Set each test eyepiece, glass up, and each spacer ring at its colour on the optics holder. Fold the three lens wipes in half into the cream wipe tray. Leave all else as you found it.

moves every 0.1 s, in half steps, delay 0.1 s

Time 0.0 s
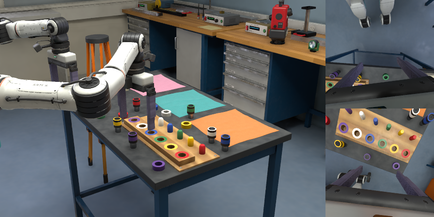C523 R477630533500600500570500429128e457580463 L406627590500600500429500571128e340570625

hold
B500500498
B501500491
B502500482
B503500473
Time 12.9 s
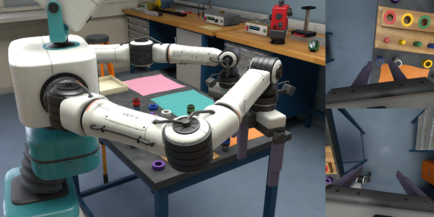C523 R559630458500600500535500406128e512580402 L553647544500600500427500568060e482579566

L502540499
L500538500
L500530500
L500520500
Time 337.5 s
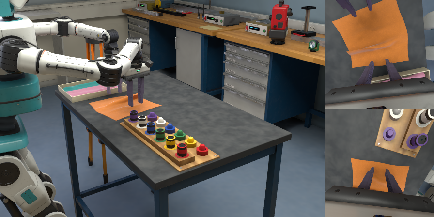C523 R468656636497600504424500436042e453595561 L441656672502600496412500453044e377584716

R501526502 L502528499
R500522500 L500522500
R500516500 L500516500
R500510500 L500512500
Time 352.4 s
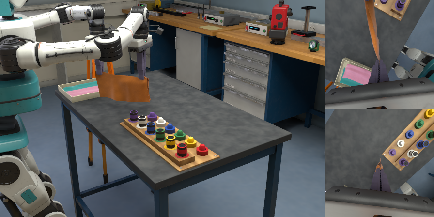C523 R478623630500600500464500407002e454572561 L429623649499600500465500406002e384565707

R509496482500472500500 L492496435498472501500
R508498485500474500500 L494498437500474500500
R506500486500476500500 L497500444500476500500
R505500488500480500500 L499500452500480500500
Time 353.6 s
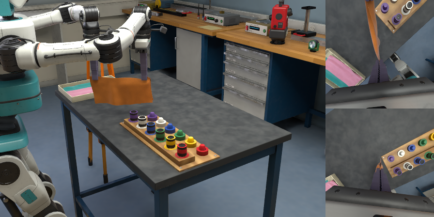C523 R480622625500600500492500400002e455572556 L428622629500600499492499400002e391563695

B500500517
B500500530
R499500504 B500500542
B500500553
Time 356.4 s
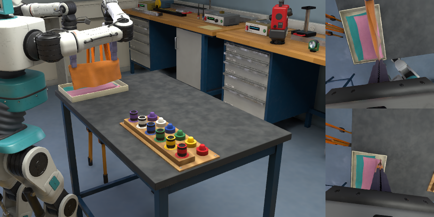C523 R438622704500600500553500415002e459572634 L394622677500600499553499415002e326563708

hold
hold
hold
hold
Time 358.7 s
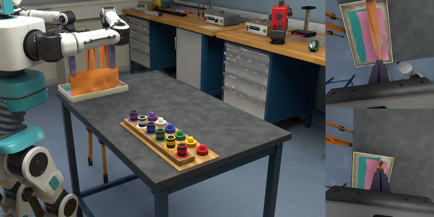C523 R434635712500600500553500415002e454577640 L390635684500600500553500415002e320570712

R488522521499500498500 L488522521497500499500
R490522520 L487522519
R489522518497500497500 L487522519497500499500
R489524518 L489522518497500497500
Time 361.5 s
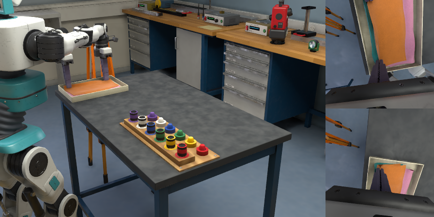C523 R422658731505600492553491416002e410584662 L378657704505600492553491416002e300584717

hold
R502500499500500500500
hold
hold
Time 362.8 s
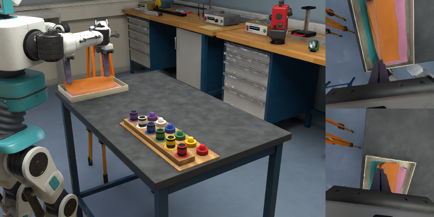C523 R425649727503600496553495416002e435581654 L381649699502600496553496415002e306578716

R515470474503500503500 L514470477503500503500
R514470477503500503500 L514468479503500501500
R514470479 L514468477503500501500
R514468479501500502500 L514470477503500501500
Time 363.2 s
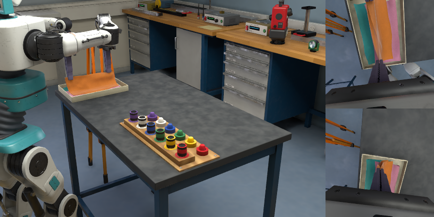C523 R428643722501600499553499415002e443580649 L384643694501600498553498415002e311575715

R514468477 L514470477
R514470477 L514470477
R515470476500500500500 L515470474
R517472474 L515472476
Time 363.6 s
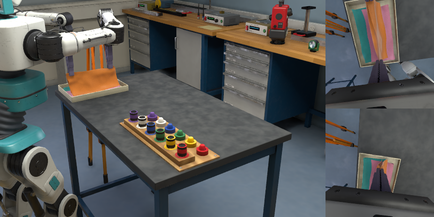C523 R431635716500600500553500415002e450576644 L387635688500600500553500415002e317570713

R516474472 L517474474
R516478472 L518476471
R519484469 L519484469
R521492468 L519492467
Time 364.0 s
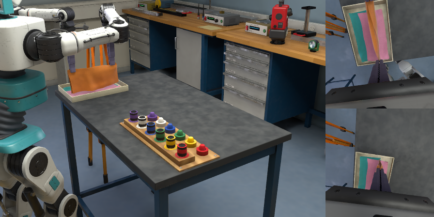C523 R435630710500600500553500415002e456575638 L391629683500600500553500415002e322567710

R519496469 L519498469
R517500469 L518500471
R514504477 L514502477
R510504484 L510504484
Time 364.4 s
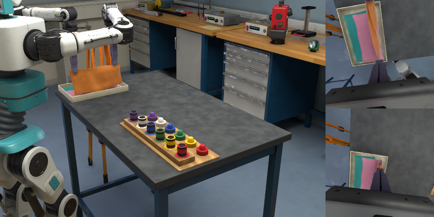C523 R439629704500600500553500415002e460575633 L395629676500600500553500415002e327567708

hold
hold
R500502500 L500500500
hold
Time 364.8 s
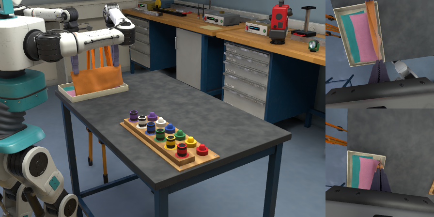C523 R440629702500600500553500415002e461575631 L396629675500600500553500415002e329567707

hold
hold
hold
hold
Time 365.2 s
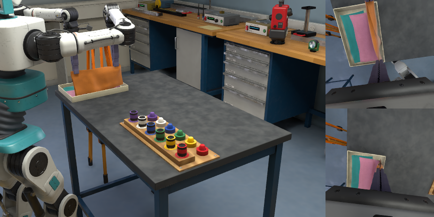C523 R440630702500600500553500415002e461575631 L396629674500600500553500415002e329567707

hold
hold
hold
hold
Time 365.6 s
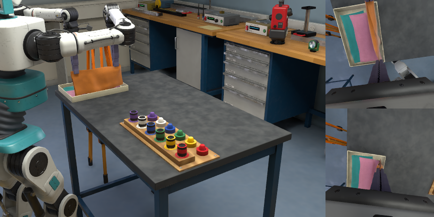C523 R440630702500600500553500415002e461575631 L396629674500600500553500415002e329567707

hold
hold
R500504500 L498504501
R500510500 L498510501
R499516503 L498516501
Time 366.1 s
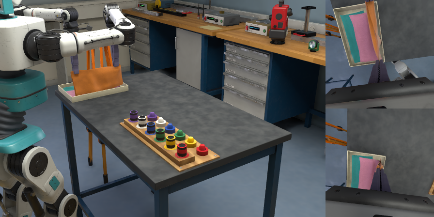C523 R440630702500600500553500415002e461576631 L396630675500600500553500415002e328567707

R497520505 L499522503
R494522508 L496524508
R494522513 L492522513
R491520518 L488518516
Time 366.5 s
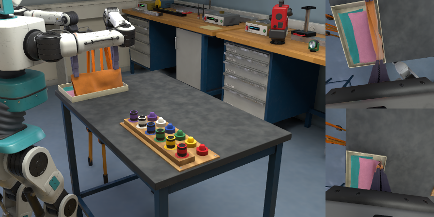C523 R439635703500600500553500415002e460578633 L395635676500600500553500415002e327570708

R488516521 L487516519
R486512521 L488512521
R488510521502500499500 L486510521
R486510523 L486508523
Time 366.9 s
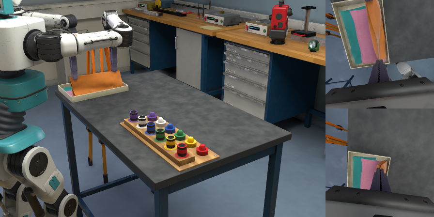C523 R437638708500600500553500415002e457579637 L393638680500600500553499415002e323572711

R486508523 L486508523
R486508523 L486510521
R486508523 L486510521
R486510523 L486510523
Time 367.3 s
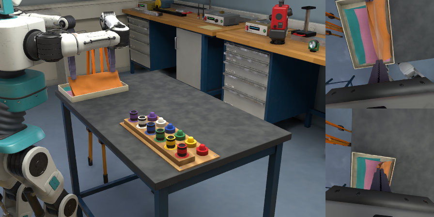C523 R433640713500600500553500415002e452579641 L390640685500600499553499415002e319573712

R486512523499500498500 L486510523
R488512521497500499500 L486512521497500499500
R488512521497500497500 L487514519495500497500
R488514521497500497500 L488514521
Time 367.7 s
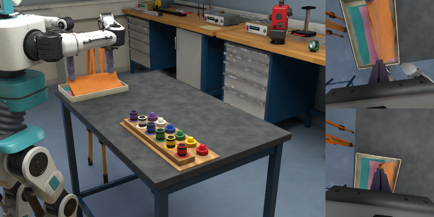C523 R431642718501600498553498415002e446580647 L386643690501600498553498415002e313575714

R488514521497500497500 L488514521497500499500
R489516518 L487514519497500497500
R487516519497498497500 L487516519497500497500
R488516521 L489516518495500497500
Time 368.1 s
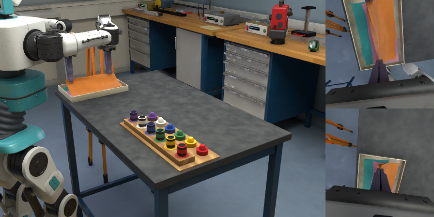C523 R428646722503600496553495415002e439581652 L384646694503600496553495415002e308577716

R490516520497500497500 L490516520
R489518518 L489516518497498499500
R489518518499500498500 L489518518
R489518518 L489520518
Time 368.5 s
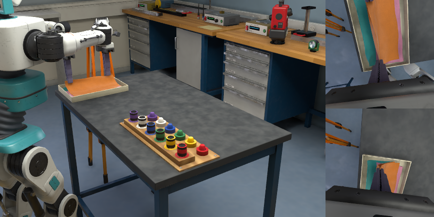C523 R425650726504600493553492416002e430582656 L381649698504600493553492416002e304580717

R489518518 L488520516500500500500
R491518518 L488518516
R492518515 L492516513
R495514510 L495514510
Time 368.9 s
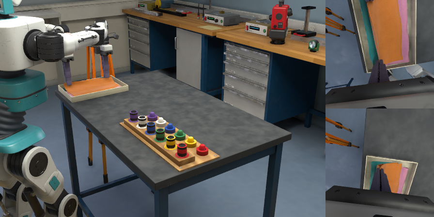C523 R423654730504600493553492416002e422583660 L379654702504600493553492416002e301582717

R496508508 L496510508
R499504504
hold
hold
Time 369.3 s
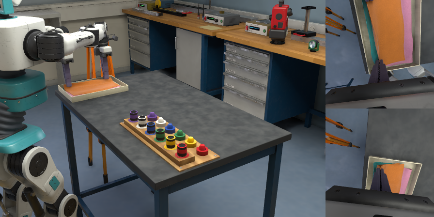C523 R422655731505600493553492416002e419583660 L378655703504600493553492416002e301582717

hold
R500500500498500501500
R500500500498500501514 L500500500500500500514
hold
hold
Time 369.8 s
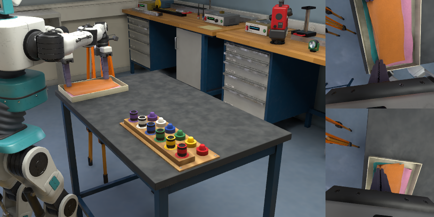C523 R422655731504600493553491416002e416583661 L378655703505600493553492416002e301582717

hold
hold
hold
R500500500500500500504 L498500501500500500503
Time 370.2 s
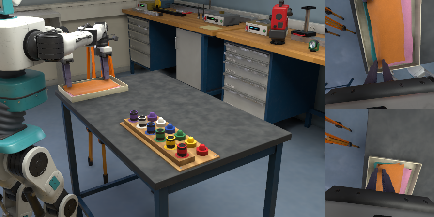C523 R422655731504600493553491416016e416583661 L378655703504600493553492416016e301582717

R497500503 L497500503
R496500506503500501505 L496500508500500500505
R493498511505500503500 L495498510503500501500
R495498512505500503503 L495498510506500504504
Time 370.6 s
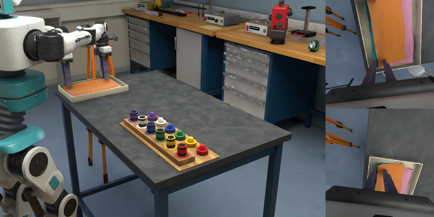C523 R421655732504600494553493416025e416583661 L377655704504600493554492416024e300582717

R491496511505500503500 L493496511508502504500
R491494511506500504500 L493494511508500504500
R494490513506500504500 L493490511506500504500
R494486513505500503504 L493488511505500503504
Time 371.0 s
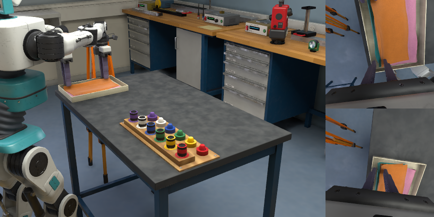C523 R420654734501600498553498415028e417583661 L376654707501600498553498416028e301580717

R492482509 L493482511503500501500
R496478506503500501500 L496478508
R499474503 L501474502
R503472497 L501472497
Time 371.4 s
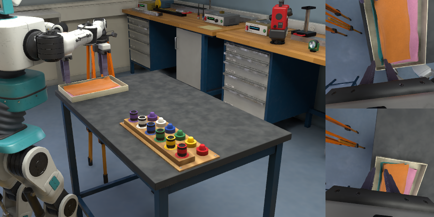C523 R419650736500600500553500415032e418580661 L375650708500600500553500415032e300578717

R504472492 L504470492
R506474492500500500503 L505474490
R504484494 L504484492
hold
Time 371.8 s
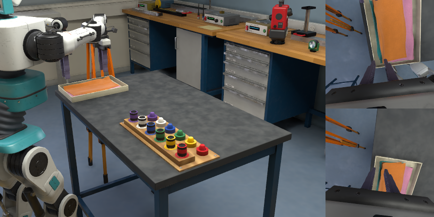C523 R420644735500600501553501415032e423578659 L376644707500600500553500415032e301575717

L501500502
hold
hold
hold
R501504497500500500479 L499504496500500500481
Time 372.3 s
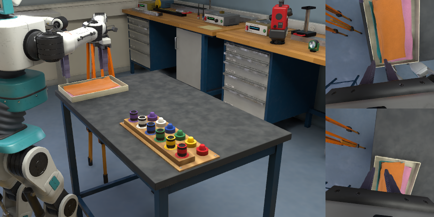C523 R420644735500600500553500415035e423578659 L376644707500600500553500415032e301575717

R505506496500500500465 L499506492500500500468
R508512493 L501512491
R508516493 L503516491
R508520493 L501520489
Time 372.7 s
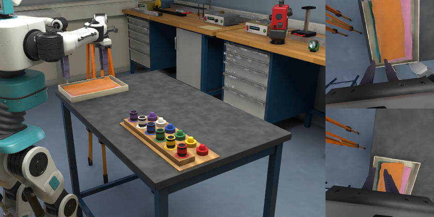C523 R421646734500600500553500415008e426580658 L376646705500600500553500415020e302576717

R507522496 L499522492
R503522497 L501522496
R502520499 L503520497
R500516500 L502518499
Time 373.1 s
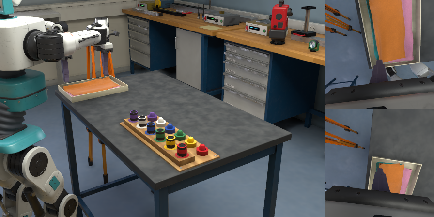C523 R422651733500600500553500415000e427582658 L376650704500600500553500415000e302579717

R499514503 L498514501
R497512505 L496512506
R496510506 L496510508
R494510508 L496508508
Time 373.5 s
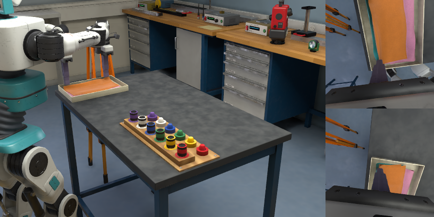C523 R422653733500600500553500415000e425583658 L376654705500600500553500415000e302580717

R496510508 L496508508
R494510508 L494510508
R496510508 L494512508
R494510508 L496512508
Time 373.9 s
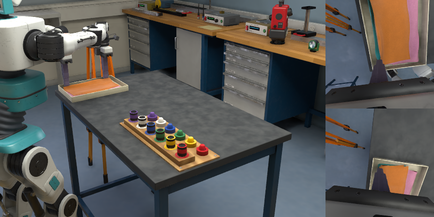C523 R421656735500600500553500415000e420584660 L375656706500600500553500415000e300581717

R496510508 L497510505
R497512505e441502513 L497510503
R499512503e440500511 L497512503
R497514497e480504504 L499510503
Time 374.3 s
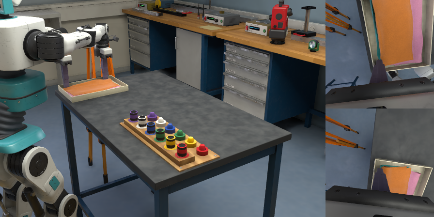C523 R420658736499600500553501415000e409584662 L374658707500600500553500415000e300582717

R500506500e522508497 L501508502
Re526506496
hold
hold
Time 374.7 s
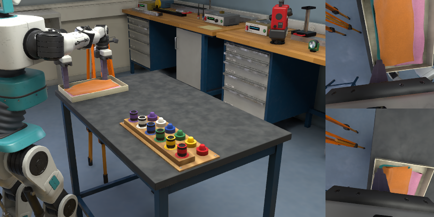C523 R420659736500600500553500415000e412585661 L374659708500600500553500415000e300582717

hold
hold
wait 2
R500502500 L500502500
R502504499
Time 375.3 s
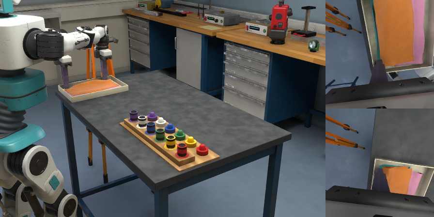C523 R419659736500600500553500415000e413585661 L374659708500600500553500415000e300582717

R502506499
R500506500 L500502500
R500506500 L500504500
hold
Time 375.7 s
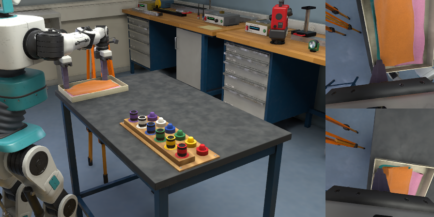C523 R420660736500600500553500415000e412586661 L374660708500600500553500415000e300583717

R500502500
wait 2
L498502501
hold
L500502500
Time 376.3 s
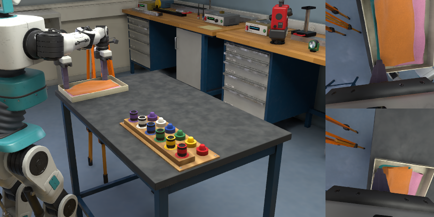C523 R420660736500600500553500415000e413586661 L374660708500600500553500415000e300583717

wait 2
R501498502e487494504
R501494502e478490505
R500486500e497494503
R504480499e525498498
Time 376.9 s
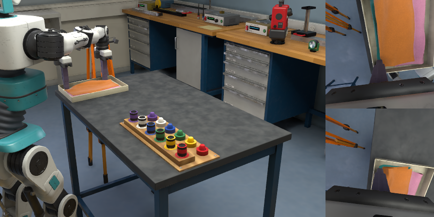C523 R420659736500600500553500415000e411584662 L374660708500600500553500415000e300583717

R508478493500500500500e553504489
R510478486
R509484482498500501500
R510488484
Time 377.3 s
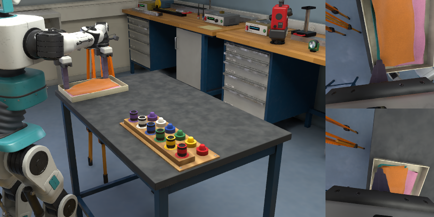C523 R421654734500600500553500415000e422585659 L374660708500600500553500415000e300583717

R508494487
R507496489
hold
hold
